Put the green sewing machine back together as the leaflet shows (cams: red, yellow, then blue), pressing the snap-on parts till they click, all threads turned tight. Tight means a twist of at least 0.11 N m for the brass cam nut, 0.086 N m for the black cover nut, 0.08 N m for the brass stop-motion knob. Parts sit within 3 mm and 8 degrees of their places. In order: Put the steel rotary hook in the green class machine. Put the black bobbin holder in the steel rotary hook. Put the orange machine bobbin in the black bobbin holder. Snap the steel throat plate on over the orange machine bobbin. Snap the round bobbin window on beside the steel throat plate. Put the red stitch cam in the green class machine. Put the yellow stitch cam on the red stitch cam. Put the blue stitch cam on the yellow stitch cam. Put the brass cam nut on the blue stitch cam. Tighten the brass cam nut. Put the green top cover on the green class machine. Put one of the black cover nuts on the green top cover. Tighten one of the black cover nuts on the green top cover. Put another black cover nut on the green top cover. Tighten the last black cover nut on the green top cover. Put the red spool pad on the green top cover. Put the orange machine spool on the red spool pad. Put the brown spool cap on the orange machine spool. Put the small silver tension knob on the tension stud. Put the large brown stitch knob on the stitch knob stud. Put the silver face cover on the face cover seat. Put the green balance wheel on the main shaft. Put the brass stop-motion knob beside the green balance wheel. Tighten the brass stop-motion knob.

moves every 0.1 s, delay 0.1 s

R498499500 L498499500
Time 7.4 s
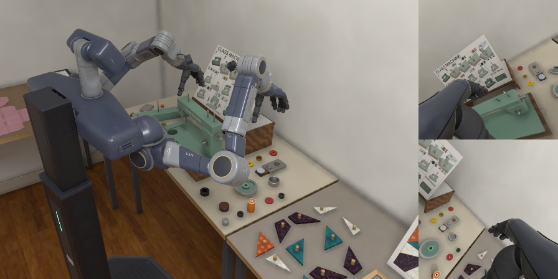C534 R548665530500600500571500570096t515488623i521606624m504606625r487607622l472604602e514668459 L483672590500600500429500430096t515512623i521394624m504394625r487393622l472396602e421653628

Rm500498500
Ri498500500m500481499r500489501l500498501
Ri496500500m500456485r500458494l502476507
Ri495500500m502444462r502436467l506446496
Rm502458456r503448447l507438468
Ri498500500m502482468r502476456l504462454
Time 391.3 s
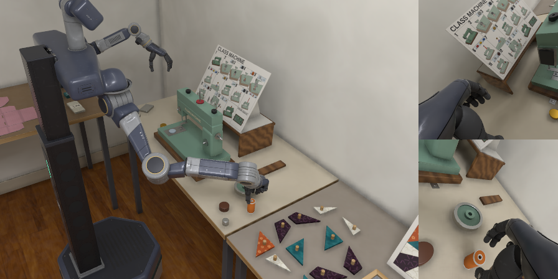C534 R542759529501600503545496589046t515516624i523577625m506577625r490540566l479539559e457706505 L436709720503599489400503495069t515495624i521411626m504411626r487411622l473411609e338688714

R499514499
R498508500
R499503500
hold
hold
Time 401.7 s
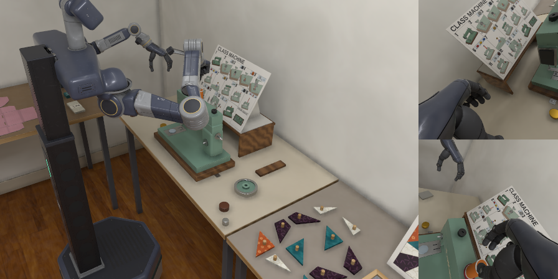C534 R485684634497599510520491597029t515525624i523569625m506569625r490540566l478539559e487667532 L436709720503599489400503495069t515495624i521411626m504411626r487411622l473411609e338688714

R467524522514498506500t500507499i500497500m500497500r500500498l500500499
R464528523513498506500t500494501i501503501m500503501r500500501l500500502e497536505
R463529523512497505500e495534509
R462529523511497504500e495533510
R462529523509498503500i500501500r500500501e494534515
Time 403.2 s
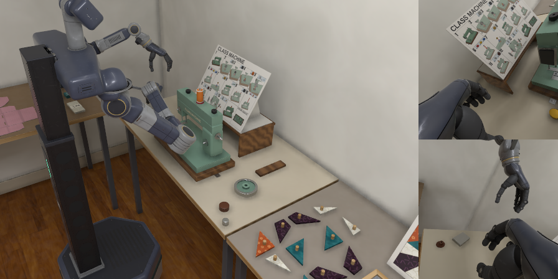C534 R424730677481590540509461592030t515524624i524569625m506570625r490540566l479539560e473716566 L436709721503599489400503495069t515495624i521411626m504411626r487411622l473411609e338688714

R468527531494497495500
R469527533493497495500
R470527534491498495500e480486551
R472527535490498494500e477480553
R473527537489498493500e471477553
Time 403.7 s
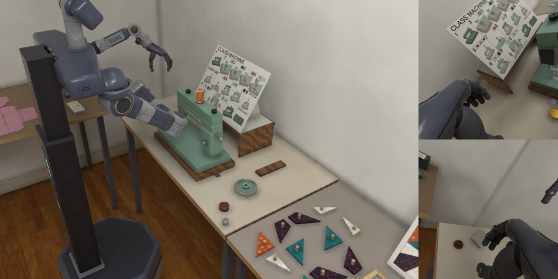C534 R405748697489597523500477597030t515524624i524569625m506570625r490540566l479539560e460711598 L436709721503599489400503495069t515495624i521411626m504411626r487411622l473411609e338688714

R475526538488497493500
R479522535488498494500
R483517530489499495500
R489511522492499496500
R495505514496499498500
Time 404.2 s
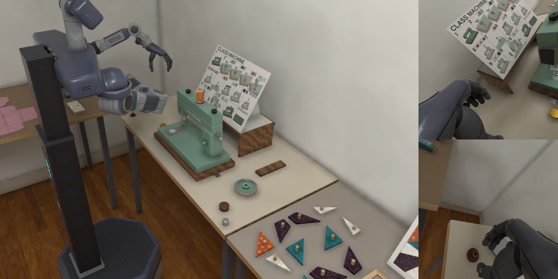C534 R395760713499600502495498600030t515524624i524569625m506570625r490540566l479539560e442702618 L436709721503599489400503495069t515495624i521411626m504411626r487411622l473411609e338688714

R499501506
R501498501500500500500
hold
hold
R499504499
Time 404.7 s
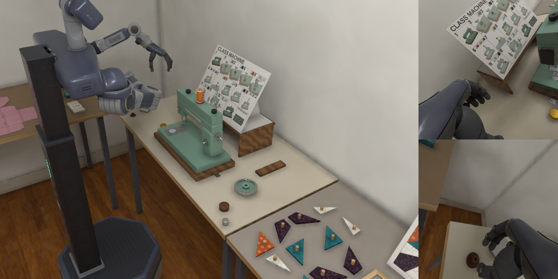C534 R394761715500600500494500600030t515524624i524569625m506570625r490540566l479539560e435699621 L436709720503599489400503495069t515495624i521411626m504411626r487411622l473411609e338688714

R500509498
R501514498
R502518499
R501518498
R500515498
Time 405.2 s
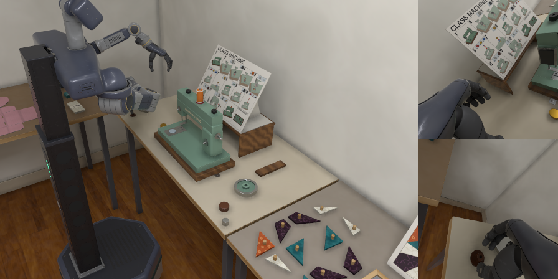C534 R395769715500600499494501600030t515524624i524569625m506570625r490540566l479539560e433702621 L436709721503599489400503495069t515495624i521411626m504411626r487411622l473411609e338688714

R500509499
R500504498
R500501498
hold
hold
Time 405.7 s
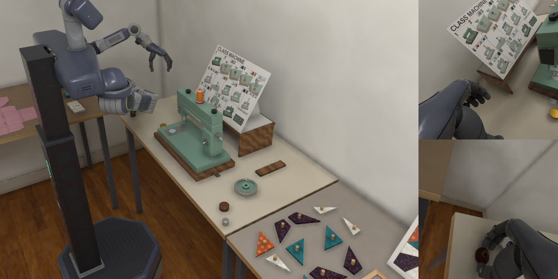C534 R395772715500600500494500600030t515524624i524569625m506570625r490540566l479539560e431703620 L436709721503599489400503495069t515495624i521411626m504411626r487411622l473411609e338688714

hold
R499499498t500504500i500495500m500496500
hold
R499499498t500504500i500495500m500496500
Rt500504500i500494500m500496500
Ri500495500m500496500
Rt500503500i500494500m500496500
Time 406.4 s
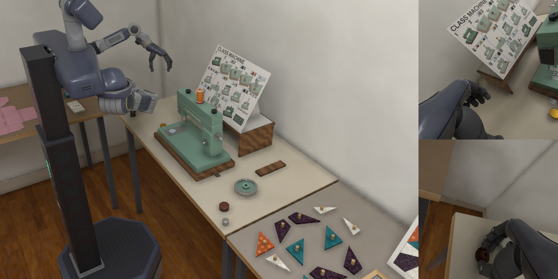C534 R395772715500600500494500600020t515529624i524563626m506565625r490540566l479539560e431704620 L436709721503599489400503495069t515495624i521411626m504411626r487411622l473411609e338688714

Rt499503500i500494500m500496500
Rt499504500i500494500m501496500
Ri500494500m501496500
Rt500502500m500495500
Rt501503499i499497499m500499499
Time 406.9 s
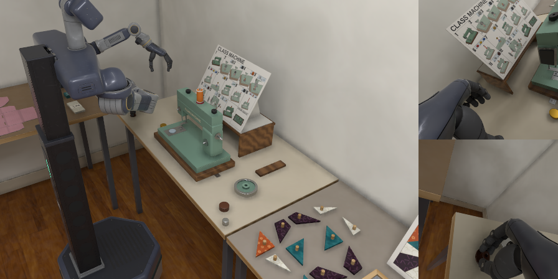C534 R395772715500600500494500600009t514532625i525555626m507559625r490540566l479539560e431703620 L436709721503599489400503495069t515495624i521411626m504411626r487411622l473411609e338688714

Rt502511497i498495498m499496498r500500498l500500498
Rt502519493i497492496m499494496r500500497
Rt503521493i498490496m499492496l501500497
Ri498489496m500491496r500500497
Rr500500497l501501497
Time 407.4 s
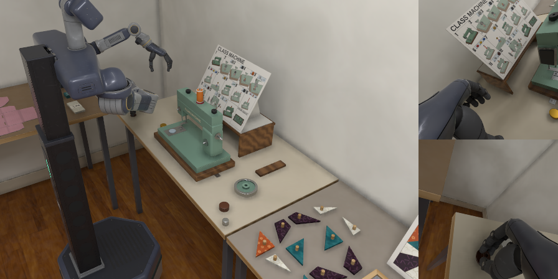C534 R395772715500600500494500600006t514535624i524554626m506558625r490540564l479539558e431703620 L436709721503599489400503495069t515495624i521411626m504411626r487411622l473411609e338688714

Rt502515495i497491497m500492497
Rt501512496i497493497m500493497r500500497l500500498
Rl500500498
R500495498t502512496i498494497r500501497l500500498
R501490498l500501498
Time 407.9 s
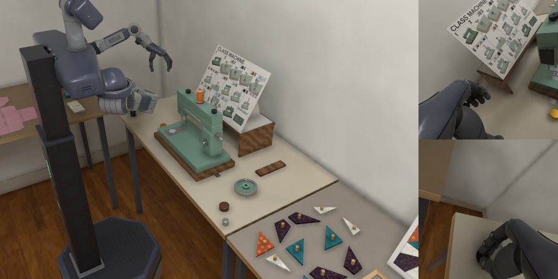C534 R395772715500600500494500600005t514535624i524552625m506558625r490540560l479540554e431703620 L436709721503599489400503495069t515495624i521411626m504411626r487411622l473411609e338688714

R505482497e512493501
R510475494t502513496r500501498l500501498e520491499
R518468490
R526465487500501500500t502515495i498493497m499492496r500501499
R531464483t502517494i498492497m499491496r499501499
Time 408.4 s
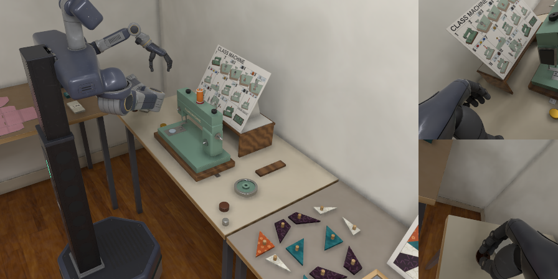C534 R399762713500600500494500600006t515535624i524553625m507558625r490541557l478541551e441701619 L436709721503599489400503495069t515495624i521411626m504411626r487411622l473411609e338688714

R534464480t502519493i497491496m499490495r499502499
R536465478e535492481
R536466477500501500500i497491497e533491480
R535467476m500489495e531492478
R535467475e528492478
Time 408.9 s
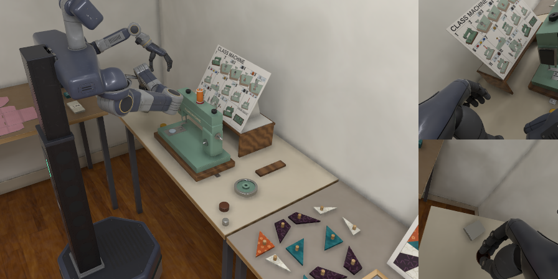C534 R418743703500600501496499600005t514536624i524552625m506558625r490543556l478541551e461697609 L436709721503599489400503495069t515495624i521411626m504411626r487411622l473411609e338688714

R535467473e526491477
R535467472e525490475
R534468472499500501500e523491474
R534469471e520491475
R534469471e519490474
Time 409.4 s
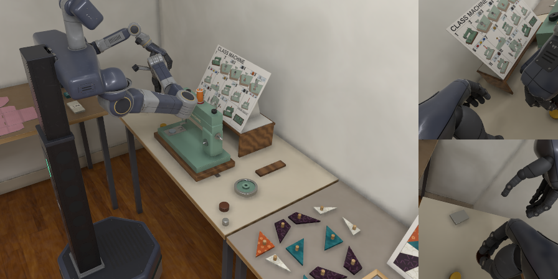C534 R437725688500600501497499600005t514535624i524552626m506558625r490543556l478541551e475693595 L436709721503599489400503495069t515495624i521411626m504411626r487411622l473411609e338688714

R533469470e517490473
R533469469e515490473
R533470468e513490474
R532470468e512490473
R532471467e510490474
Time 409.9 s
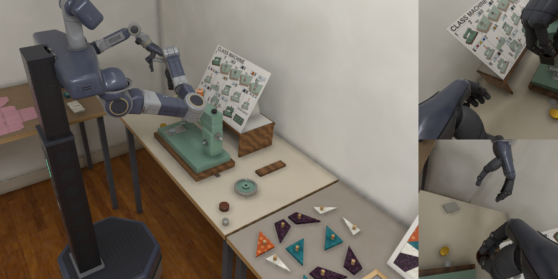C534 R458707670500600501497499600005t514535624i524552626m506558625r490543556l478541551e486687576 L436709721503599489400503495069t515495624i521411626m504411626r487411622l473411609e338688713

R532472466e509490472
R531472465
R531473464
R530475463
R530477462499499499500
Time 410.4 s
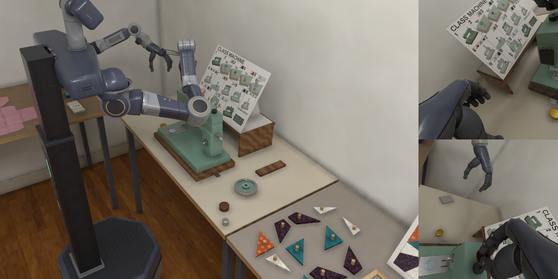C534 R475692652499600501496499600005t514535624i524552626m506558625r490543556l478541551e489683560 L436709721503599489400503495069t515495624i521411626m504411626r487411622l473411609e338688713

R528481462e502492473
R523488464
R518495469
R512500478
R506502487
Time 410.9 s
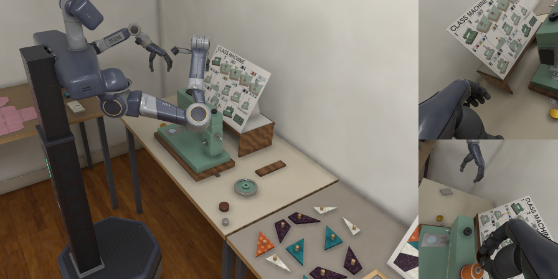C534 R488685634500600500496500600005t514535624i524552626m506558625r490543556l478541551e489682549 L436709720503599489400503495069t515495624i521411626m504411626r487411622l473411609e338688714

R502502494
hold
R499500499
hold
hold
R499501498
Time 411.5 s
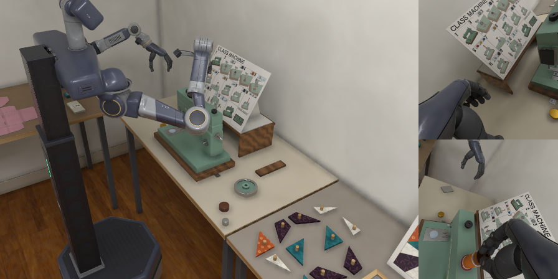C534 R490686631500600500496500600005t514535624i524552626m506558625r490543556l478541551e489683546 L436709720503599489400503495069t515495624i521411626m504411626r487411622l473411609e338688714

R498502498
R498503498
R499504499500500501500
R499504499
R499504499t501518494
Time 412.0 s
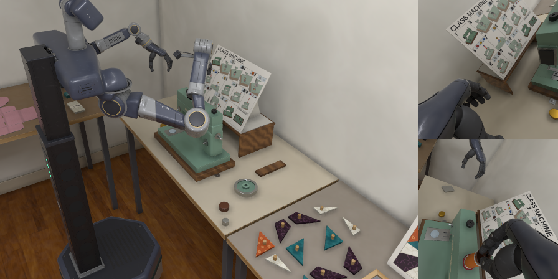C534 R489687631499600500496500600005t514535624i524552626m506558625r490543556l478541551e489685546 L436709720503599489400503495069t515495624i521411626m504411626r487411622l473411609e338688714

R499503499
hold
R499501499
Ri498493497
hold
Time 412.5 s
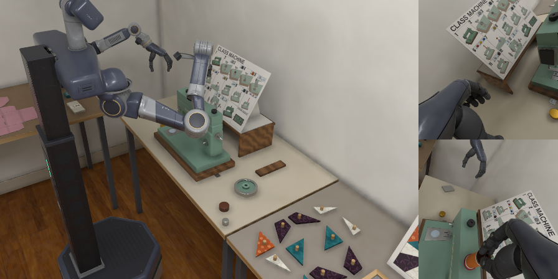C534 R489689631499600500496500600004t514535624i523551625m506558625r490543556l478541551e488686546 L436709720503599489400503495069t515495624i521411626m504411626r487411622l473411609e338688714

hold
R499500498t503524490i498491496m499485493
R499502498t504526489i497490495m499484492
R499504499t504526489i497489496m499483492
R499505499t503518494i498494498m501487494
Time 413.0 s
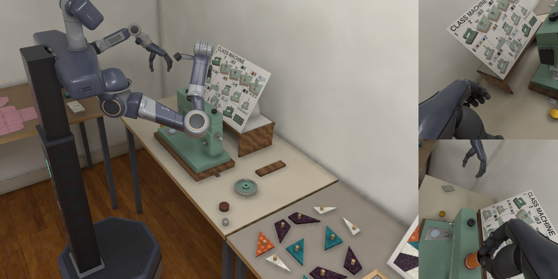C534 R489689631499600500496500600002t513536624i523550625m504558625r490543556l478541551e488686545 L436709720503599489400503495069t515495624i521411626m504411626r487411622l473411609e338688714

R499506499t503520492i498493497m502486493
R499507499t503523491i498492496m502485492
Rt503526489i497491496
hold
Rm500482491
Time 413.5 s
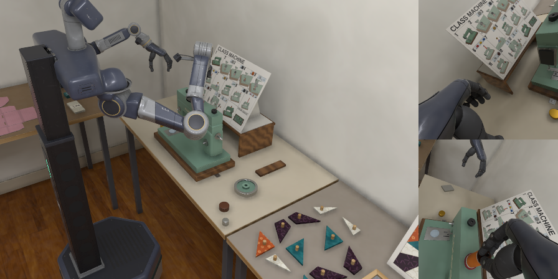C534 R489690631500600500496500600002t513537624i523549625m504559625r490543556l478541551e488687545 L436709720503599489400503495069t515495624i521411626m504411626r487411622l473411609e338688714

R499506500
hold
R500505500
R500503500
R500500500
